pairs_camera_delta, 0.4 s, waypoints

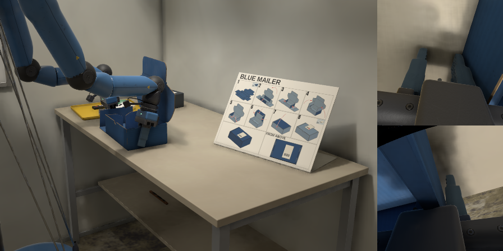R -184 65 1667, -25 97 3, 48 15 -86, 19. L -344 -23 1989, 12 92 36, 50 26 -83, 38. Base. Camera 574, 0 -96 -29

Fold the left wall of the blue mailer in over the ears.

R: position x=-5 y=+16 z=+3 rotation rx=-2.4 ry=-0.3 rz=+2.9 grip=-2 | L: position x=+7 y=-14 z=-12 rotation rx=-2.4 ry=+0.8 rz=-1.2 grip=+2
